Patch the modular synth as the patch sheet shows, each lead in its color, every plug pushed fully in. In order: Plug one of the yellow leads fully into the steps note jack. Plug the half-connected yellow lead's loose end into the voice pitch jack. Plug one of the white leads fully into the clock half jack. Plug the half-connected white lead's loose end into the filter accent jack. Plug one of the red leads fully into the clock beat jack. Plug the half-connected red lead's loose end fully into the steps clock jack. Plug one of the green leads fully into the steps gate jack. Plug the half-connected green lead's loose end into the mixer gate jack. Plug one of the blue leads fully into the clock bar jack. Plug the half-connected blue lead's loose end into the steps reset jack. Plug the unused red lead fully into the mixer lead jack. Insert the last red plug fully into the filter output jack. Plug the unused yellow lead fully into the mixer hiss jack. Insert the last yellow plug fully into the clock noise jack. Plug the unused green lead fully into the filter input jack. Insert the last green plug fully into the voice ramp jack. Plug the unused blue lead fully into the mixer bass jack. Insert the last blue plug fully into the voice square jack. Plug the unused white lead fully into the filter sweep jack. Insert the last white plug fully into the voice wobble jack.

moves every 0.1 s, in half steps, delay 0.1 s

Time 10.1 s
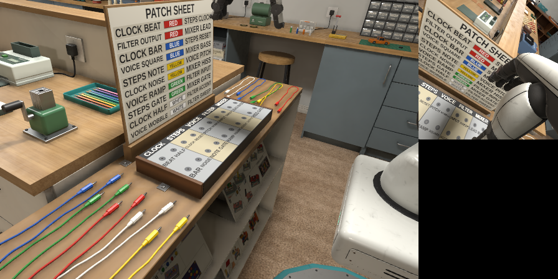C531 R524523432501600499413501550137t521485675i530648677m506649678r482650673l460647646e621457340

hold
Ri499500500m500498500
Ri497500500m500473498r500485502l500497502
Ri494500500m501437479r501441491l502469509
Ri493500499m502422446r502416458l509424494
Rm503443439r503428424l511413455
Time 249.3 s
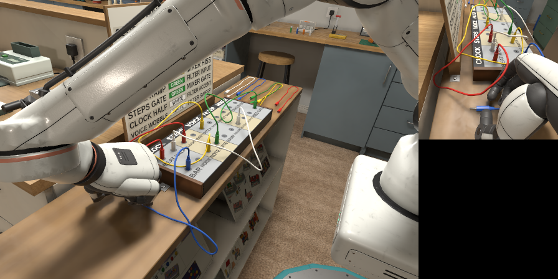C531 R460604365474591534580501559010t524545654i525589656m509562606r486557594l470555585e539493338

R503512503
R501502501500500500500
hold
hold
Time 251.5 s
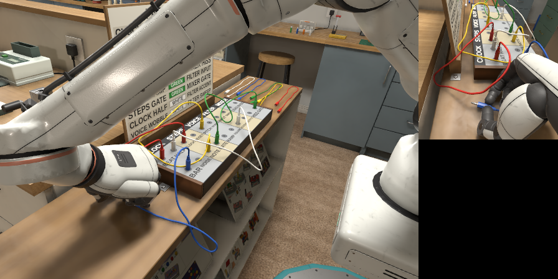C531 R460605365475591534580500559000t524552655i526577657m509561597r486557587l470556578e538494338

R509476495
R509478492t500503499i500497499m500502498r499502498l500501498
R507482493i500498499m500501500r499502500l500500501
R504488496m500501502r499501501
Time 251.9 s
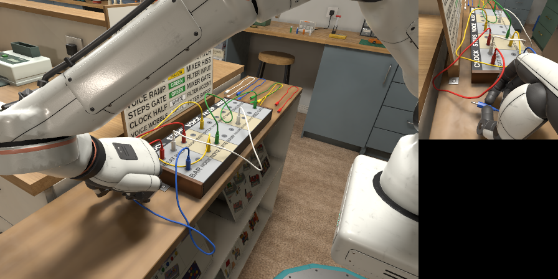C531 R461600364475591534580500559000t525552654i526577657m509562593r486558583l470558575e540491338

Rm500500503r500500502l501499502
R503498500
hold
hold
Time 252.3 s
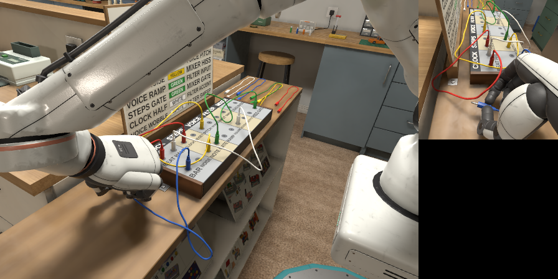C531 R461599363475591534580500559000t525553655i526578657m509562595r486559585l470557577e541491338

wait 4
R509476495500492500500t500504499i501496498
R517454486499482499500m500500498r500501498l500501499
R524434479497472500500t501505498i501495497m500501496r500501497l500501498
R526426478499468501500t501506497i501494497m500500496r500501496l500501497
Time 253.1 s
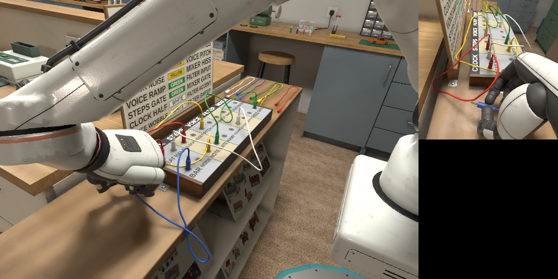C531 R463594361473591532576500565000t525553655i526578657m509563595r486559585l470557577e545486338

R527422479499466501500t501507496i501493496m500501496l500501497
R527430482499464501500t500508496i501492496r499501497
R523440489500464500500t501509496i502491495m500501498r499502498
R518454496501466499500
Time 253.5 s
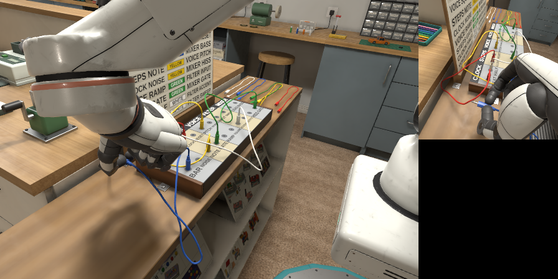C531 R467579356464591521556503583000t525553655i526577657m509564590r486560581l469559573e562471339

R513466507501464496500l501501499
R511476514503464494500
R510482519504466496500
R508484520504466496500
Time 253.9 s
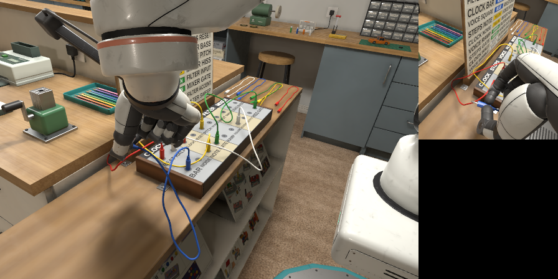C531 R470571357462592512530501595000t525553655i527577657m509564589r485561580l469560572e575463343

R508484520506464494500
R510484521506464494500
R510484521506466497500
R508484520506466497500
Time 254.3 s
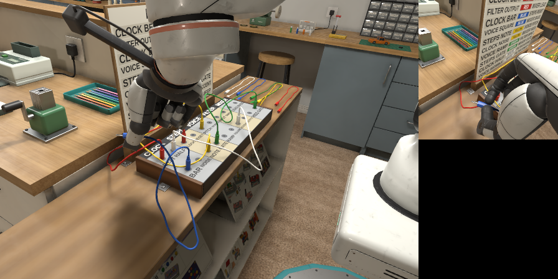C531 R472568361464593504503496600000t525553655i527577657m509564589r485561580l469560572e585459347

R507484521507464496500
R508482523509464497500
R510482521510466499500
R509484521511466497500
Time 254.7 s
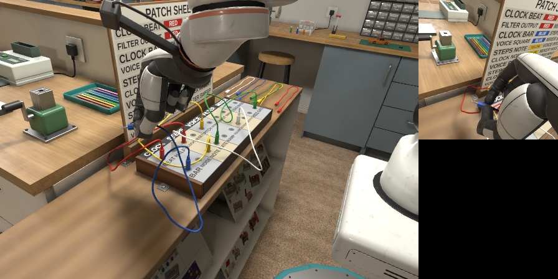C531 R473565365466594499472491596000t525553655i527577657m509564589r485561580l469560572e598456351

R509484521511466497500
R510484521511466497500
R508486520513466499500
R507488521513468499500
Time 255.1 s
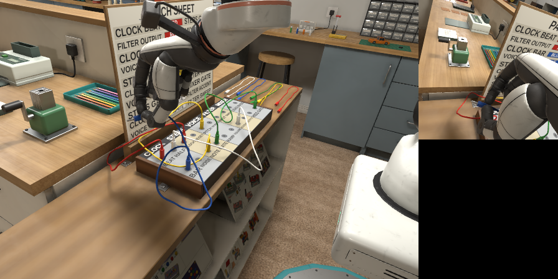C531 R475562369469595499450485585000t525553655i527577657m509564589r485561580l469560572e604456353

R510492521514468497500
R510494521514468497500
R508494520514468497500
R508496520516468496500
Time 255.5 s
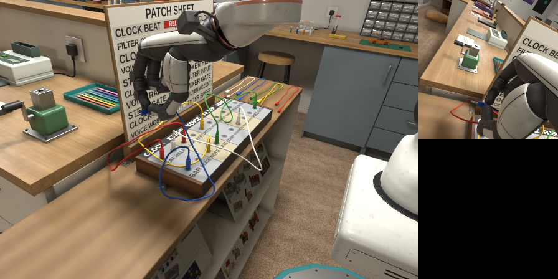C531 R476561373472596501430479568000t525553655i527577657m509564589r485561580l469560572e611455354

R508496520517468497500
R508498520517468497500
R508498520517468497500
R508498520517470497500
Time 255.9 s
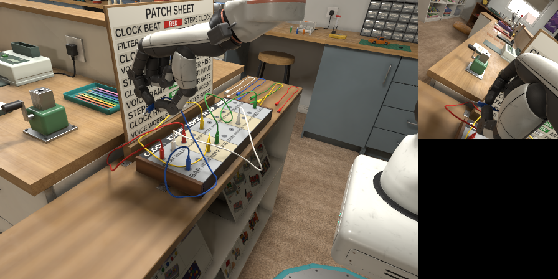C531 R478561378474596507413474541000t525553655i527577657m509564589r485561580l469560572e614455353

R508498520517470497500
R508498520516468499500
R510496519516470499500
R510498519516472499500
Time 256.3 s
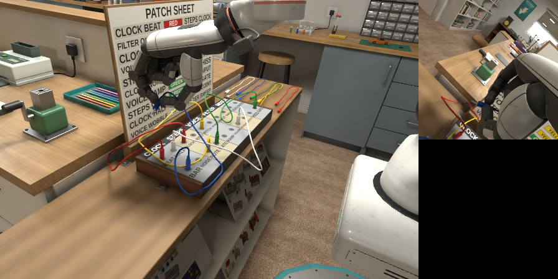C531 R479561383473595513405471515000t525553655i527577657m509564589r485561580l469560572e615456352

R508498517514474497500
R510500519516472496500
R510500519517468497500
R510500519517468500500
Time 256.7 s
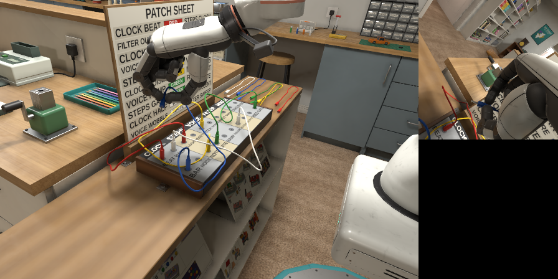C531 R481560386472594518404473493000t525553655i527577657m509564589r485561580l469560572e614456352

R508500520517468500500
R510500521517468497500
R510502521517470497500
R511502520516468499500
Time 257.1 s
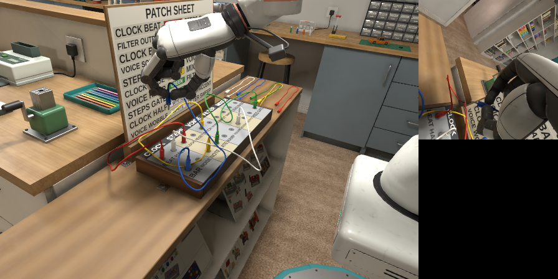C531 R482560391467592523409476466000t525553655i527577657m509564589r485561580l469560572e612455353

R510500519514468500500
R510500519516468499500
R508502520516468499500
R508500520516468502500
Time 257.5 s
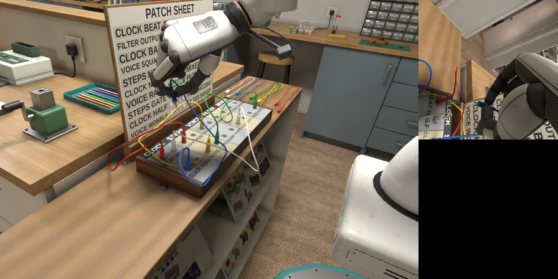C531 R484560395461588526421482441000t525553655i527577657m509564589r485561580l469560572e608455355

R511502520516468502500
R511500520514468500500
R508502520513468502500
R510502521513466502500
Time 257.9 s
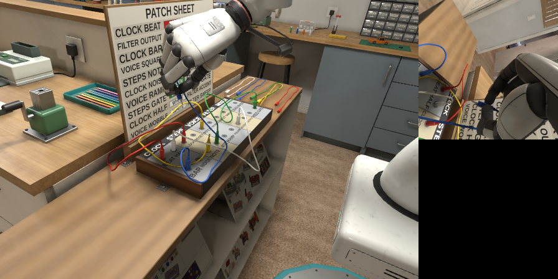C531 R485560399453585525439489422000t525553655i527577657m509564589r485561580l469560572e604456358

R510500521513466502500
R508500520513468502500
R508502520513468502500
R508502520514466503500
